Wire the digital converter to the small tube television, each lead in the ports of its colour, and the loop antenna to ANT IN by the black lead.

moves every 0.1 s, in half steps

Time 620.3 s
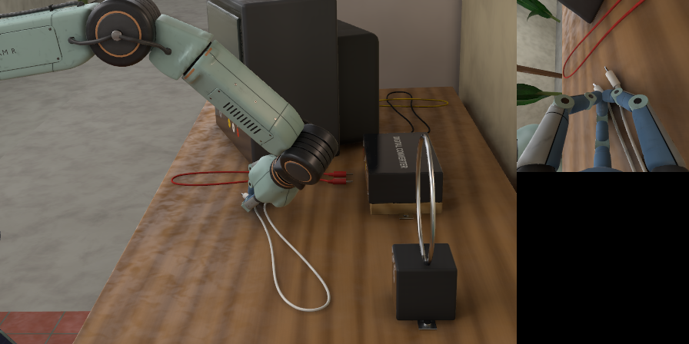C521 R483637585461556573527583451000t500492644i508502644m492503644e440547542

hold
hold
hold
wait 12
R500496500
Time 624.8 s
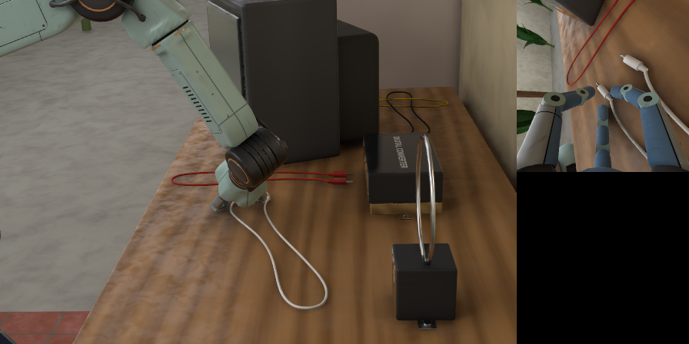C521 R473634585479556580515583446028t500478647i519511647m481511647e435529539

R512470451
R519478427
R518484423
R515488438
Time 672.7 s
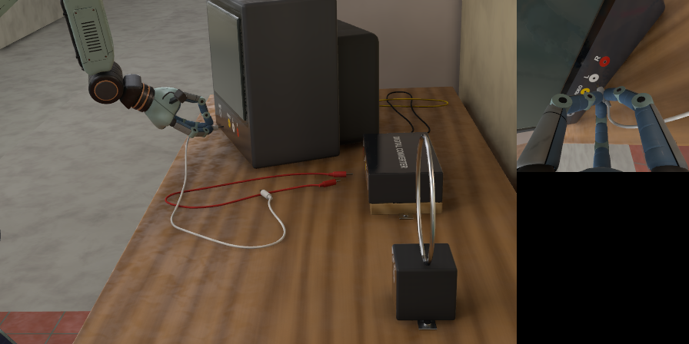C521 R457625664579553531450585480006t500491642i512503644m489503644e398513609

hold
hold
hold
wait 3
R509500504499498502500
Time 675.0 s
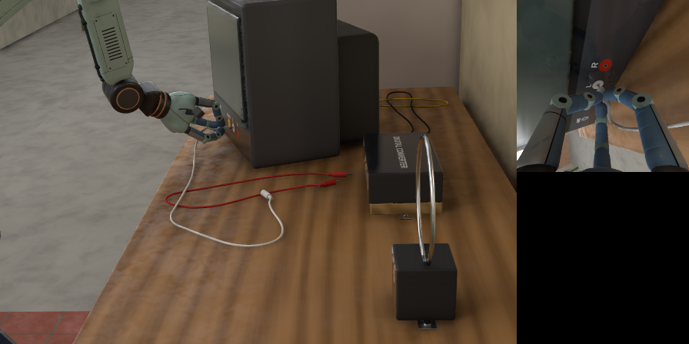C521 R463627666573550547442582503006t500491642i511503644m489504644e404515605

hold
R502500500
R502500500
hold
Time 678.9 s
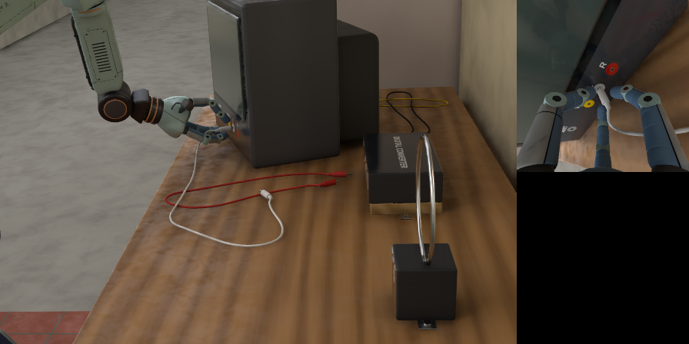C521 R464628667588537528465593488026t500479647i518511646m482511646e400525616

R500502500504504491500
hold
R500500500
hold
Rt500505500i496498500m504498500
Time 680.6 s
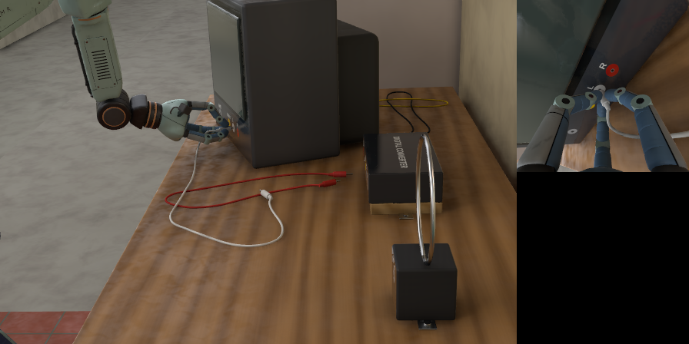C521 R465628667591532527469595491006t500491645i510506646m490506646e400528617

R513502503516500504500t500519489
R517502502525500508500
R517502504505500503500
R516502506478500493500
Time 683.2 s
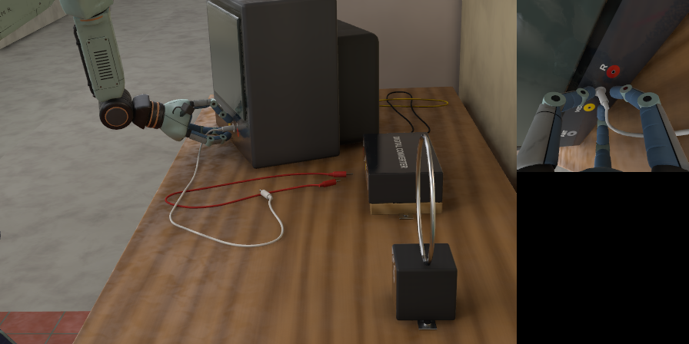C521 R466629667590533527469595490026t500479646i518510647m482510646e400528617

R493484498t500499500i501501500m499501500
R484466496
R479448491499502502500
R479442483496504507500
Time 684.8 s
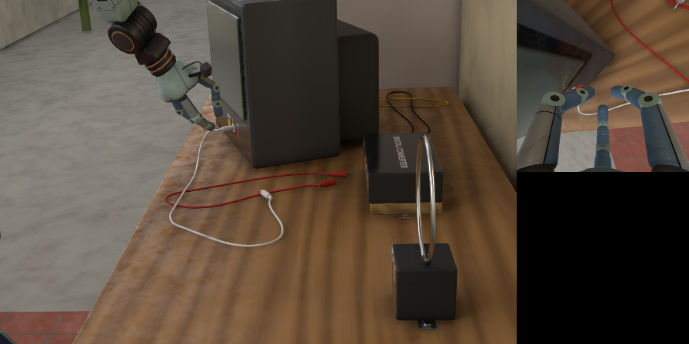C521 R460613636551583524428556460028t500478646i519511647m481511646e398490580

R518500442503474514500
R513498462504482507500
R507502480
R502502493500498500500
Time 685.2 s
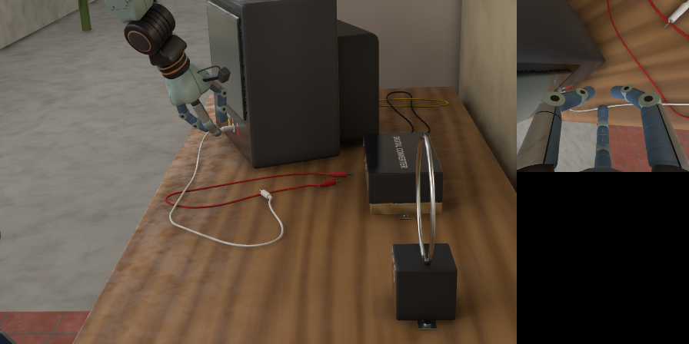C521 R464613625538586533431550449028t500478646i519511647m481511646e400488572

R500502498
hold
hold
hold
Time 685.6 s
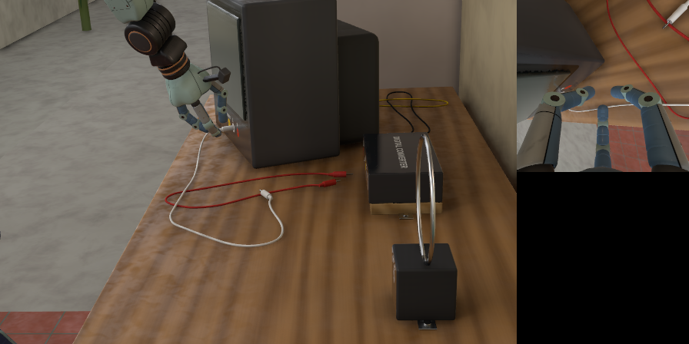C521 R464613625539586532431550448028t500478646i519511647m481511646e400488572

R509502479501494504500
R520506456502486508500
R533506434507476511500
R546508420513472511500
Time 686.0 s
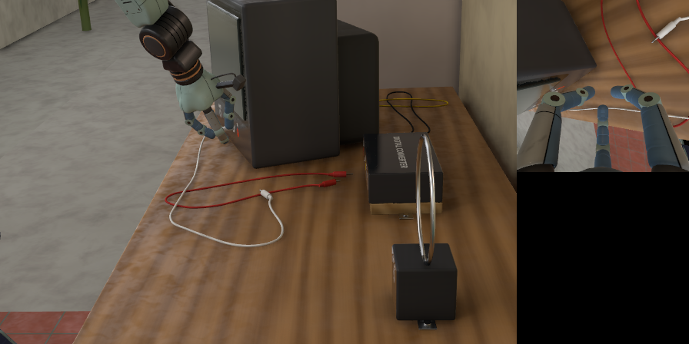C521 R469614615529587540435548441028t500478646i519511647m481511646e403489566

R560512421518472506500
R572520426521476501500
R575524440521488493500
R571528453521502484500
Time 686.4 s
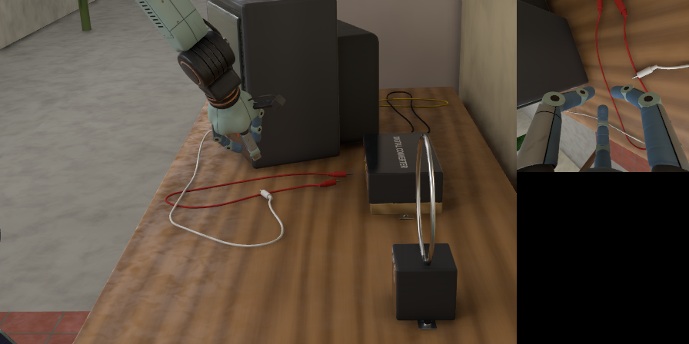C521 R484618601524580556444558441028t500478646i519511647m481511646e415498556

R559528462517512479500
R548524469514516480500
R546524476511518479500
R548528479509518477500
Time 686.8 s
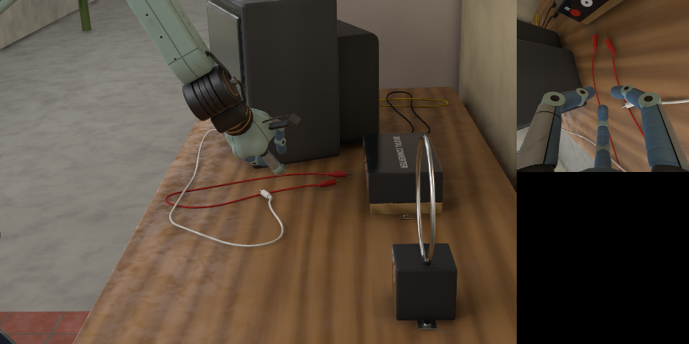C521 R495623595542569560448572454028t500478646i519511647m481511646e422506552

R551530481506518474500
R553530482506516474500
R546526484502514477500
R532518488499512482500
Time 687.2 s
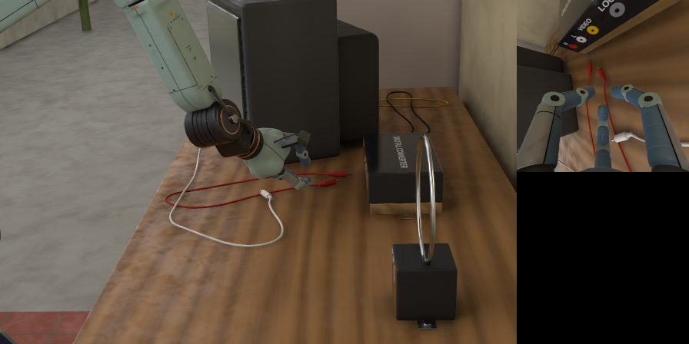C521 R506629591559558556456581462028t500478646i519511647m481511646e428515551

R517510494
hold
hold
hold
hold
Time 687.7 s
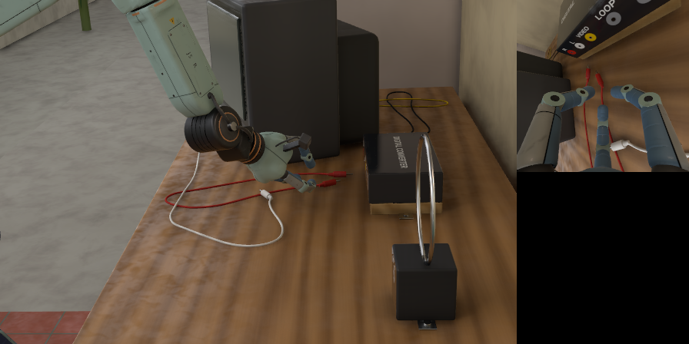C521 R508630590562557555458582462028t500478646i519511647m481511646e429517551

R515502519501504498500
R532506537501508498500
R539510548500508500500
R539512548500508500500
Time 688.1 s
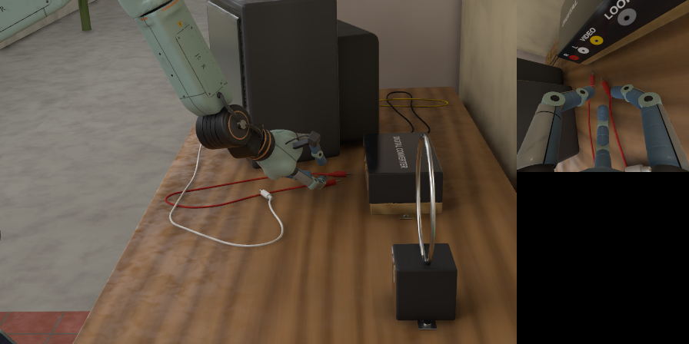C521 R514631598564556552457583465028t500478646i519511647m481511646e431520556

R529514534500506500500
R515520517500504500500
R505522505
R500522502
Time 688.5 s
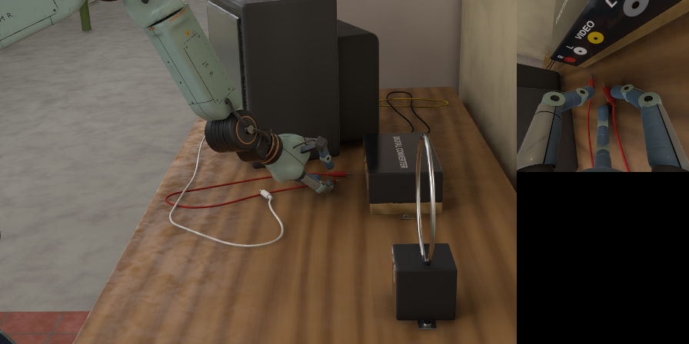C521 R517635602566556551456583466028t500478646i519511647m481511646e433525559

R500514500
R500506500
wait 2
R500506498m500502501
R500510498t500505501i495499501m504499501
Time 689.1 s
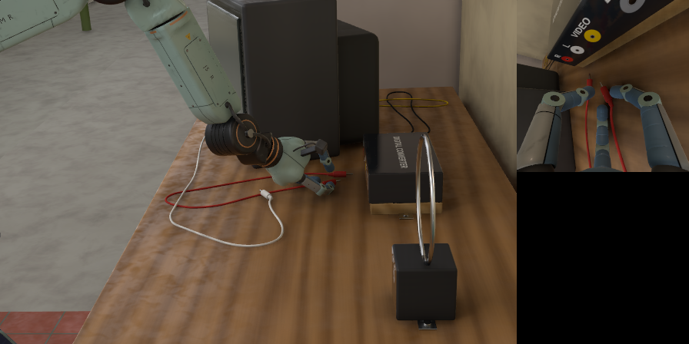C521 R517636602566556551456583466027t500478646i519509646m481509646e433526559

Rt500511501i490496501m510496501
Rt500507500i495499500m506499500
R500506500500500500500t500505498i493499498m507499498
Rt500507496i490496495m511496495
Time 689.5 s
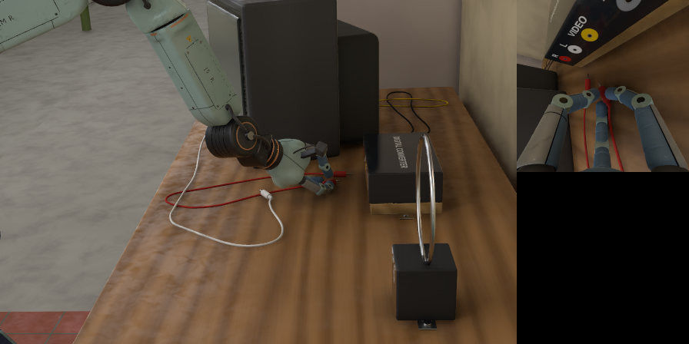C521 R517637601566555551456583466011t500487647i513505646m487505646e433527559

Rt500509496i488495494m513495494
Rt500507497
Rm511497495
R500498500t500502499
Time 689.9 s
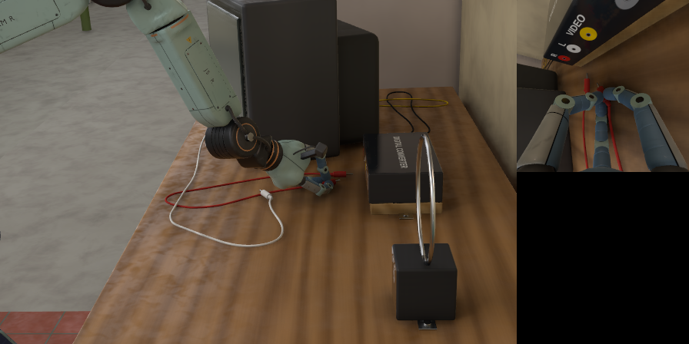C521 R517638601566556551456583466004t500493644i512503645m489503645e434527559

R500494500
R500490500
R500484500i488498495
R500478500
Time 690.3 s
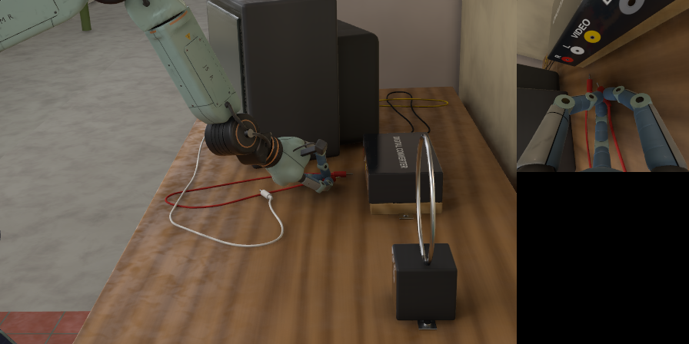C521 R517636601566555551456583466004t500493644i512503645m489503645e433526559

R500472500
R500468500
R500468500
R500470500
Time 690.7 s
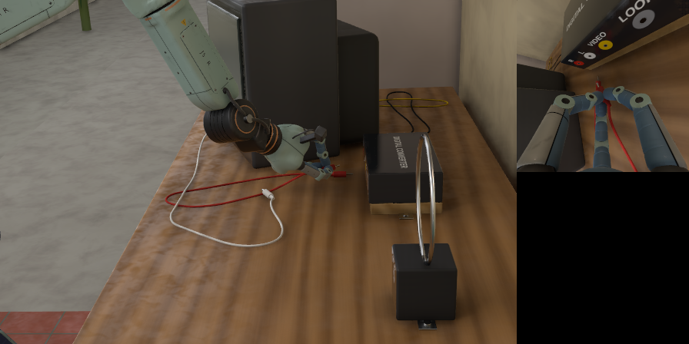C521 R517629601566555551456583466004t500493644i511503646m489503646e431520559

R500484500
hold
hold
hold
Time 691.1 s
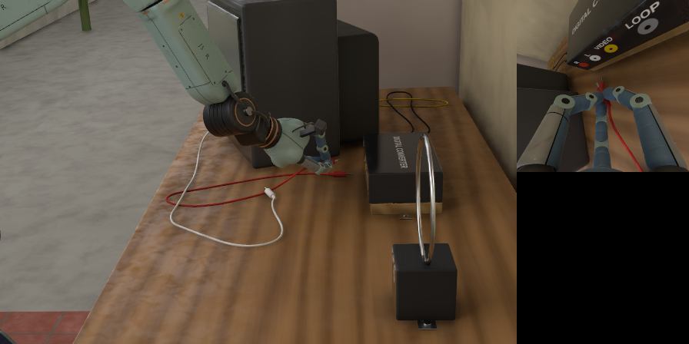C521 R517627601566556551456583466004t500493644i511503646m489503646e430519559

R492480502501496504500
R484462504504490509500
R474462504503486514500
R468470502502484518500
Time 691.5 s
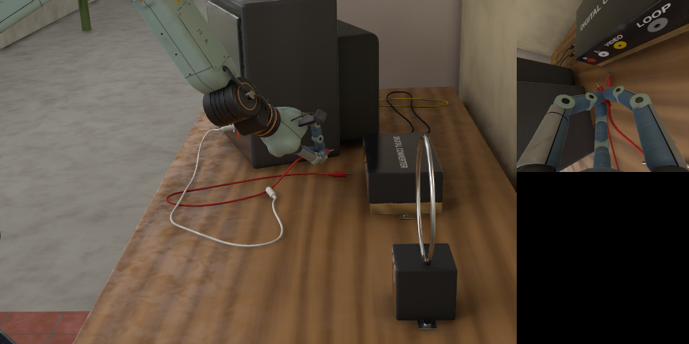C521 R514621602559558556453581465004t500493644i511503646m489503646e427514557

R460476498501484518500
R455482495497484521500
R450484492493486522500
R448484489491486523500
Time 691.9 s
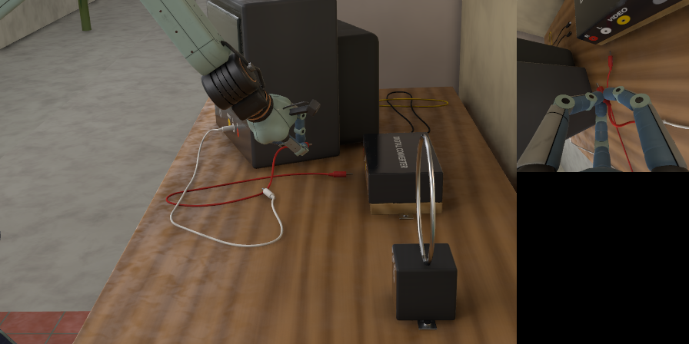C521 R504617601544567560446573458004t500493644i511503646m489503646e423507554

R440480490489486521500
R433478496485486522500i488499494
R420478512481490521500
R412482528478498520500t500501499m512498494
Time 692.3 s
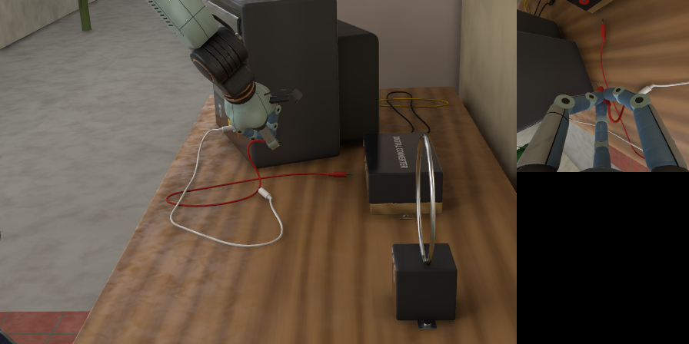C521 R489613601527579555440558446004t500493644i511503645m489503646e415498555

R415492548478510512500
R425500562478518503500
R436508566480526495500
R447512559483530490500
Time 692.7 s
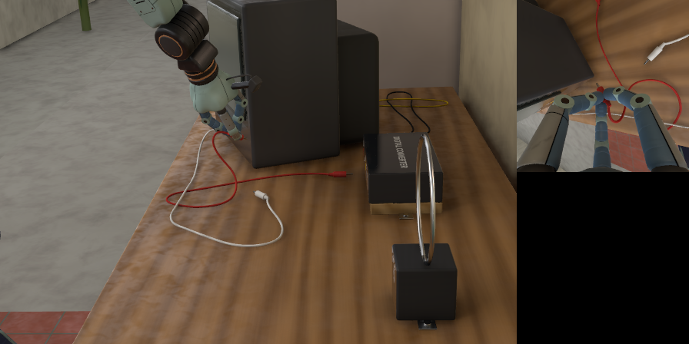C521 R473613612531587538431548446004t500493643i511503645m489503645e405490564

R453510551488530485500t500501500
R458508548491528480500
R461508543496526476500
R466506544499526473500
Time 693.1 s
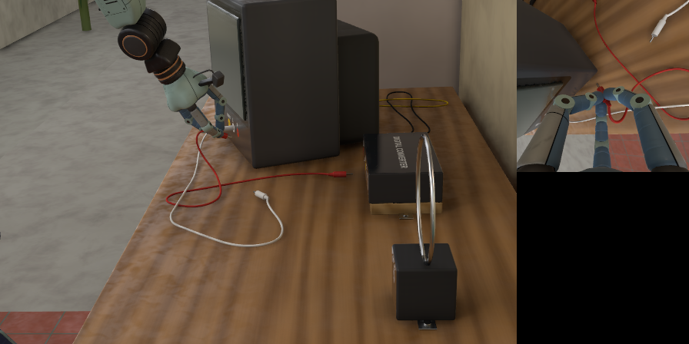C521 R464614622549584524428555457004t500493644i511503645m489503645e399489574

R470506551503522472500
R472510559505516470500
R475514572513510468500
R476522584519504468500
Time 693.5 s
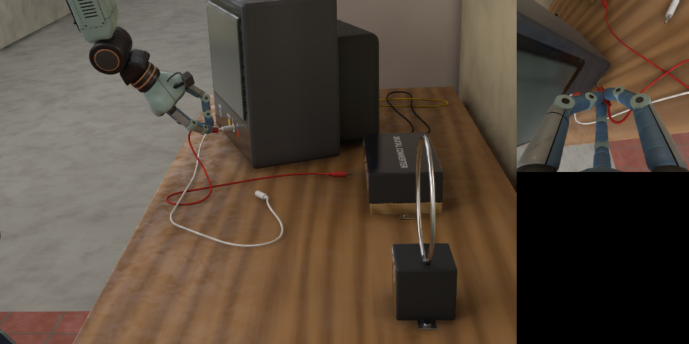C521 R458616635569569520437572469004t500493644i511503645m489503645e397494588

R483532589522498474500
R493540586522494480500
R514538563515494488500
R530530536
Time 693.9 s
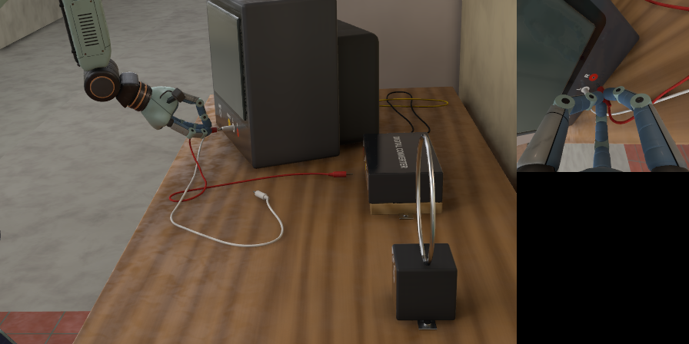C521 R457623652578555531449584479004t500493644i511503645m489503645e399507603

R525518516501498498500
Ri487499494
hold
hold
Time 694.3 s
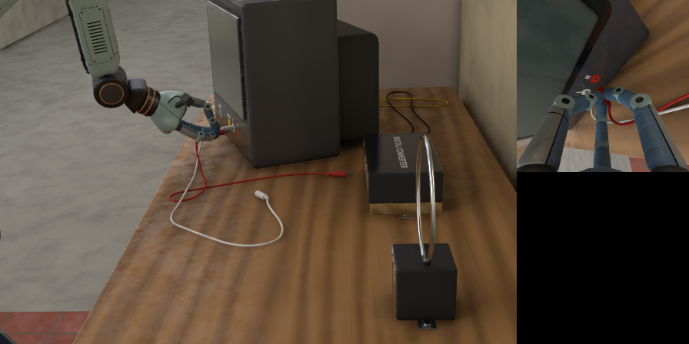C521 R460625654578554532451584479004t500493644i511503645m489503645e401511604

hold
hold
R511502503502502500500
R520502507
R518504508500502502500
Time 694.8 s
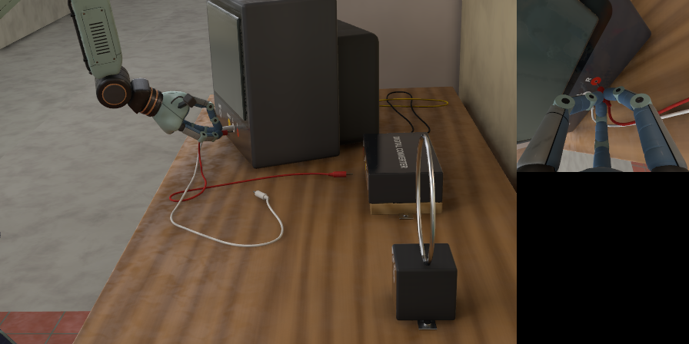C521 R462626655579553531450585480004t500493644i511503645m489503645e402511604

R510504508
R505506505
R505504505504500499500
R507502502516500504500
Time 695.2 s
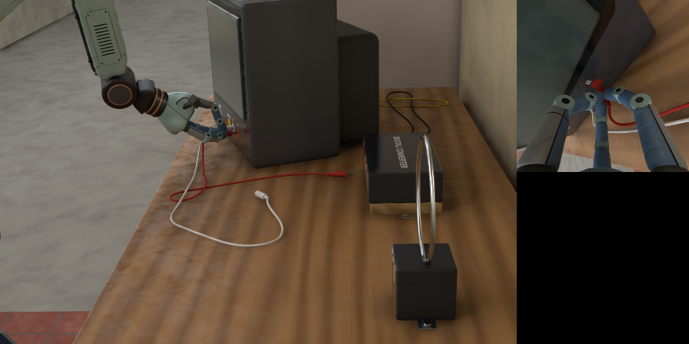C521 R464627656578553531450585482004t500493644i511503645m489503645e403513605

R506502499529500509500
R507500494535500510500
R505500495535500510500t500502499i489497495m510497495
R503500497522500507500
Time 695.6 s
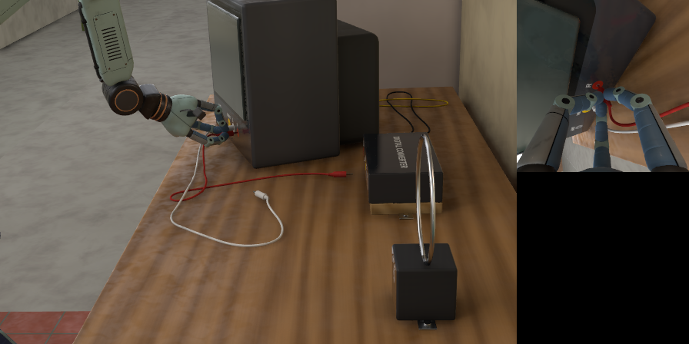C521 R465627656575550543444583501004t500493644i511503645m489503645e407513601

hold
hold
R503500503484500496500
R503500505469500491500
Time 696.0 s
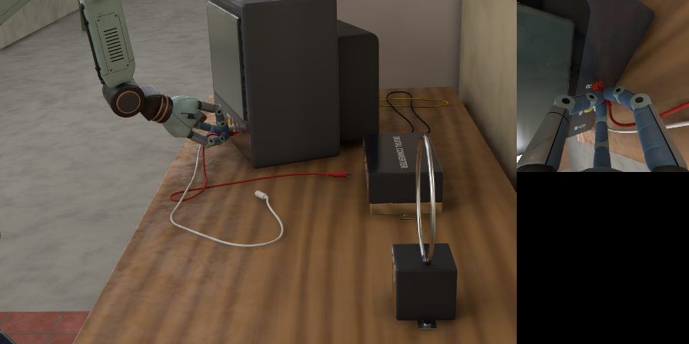C521 R465627656575550543444583501004t500493643i511503645m489503645e407513601

R501498506464500488500
R502498508462500489500
R502500508462500489500
R502500508460500488500
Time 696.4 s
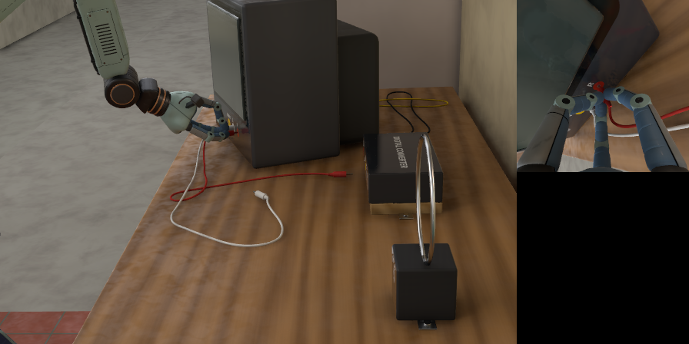C521 R465626657579554529451584478003t500493643i511503645m489503645e403513605

R502502508462500487500
R501502506464500488500
R501502504476500494500
hold
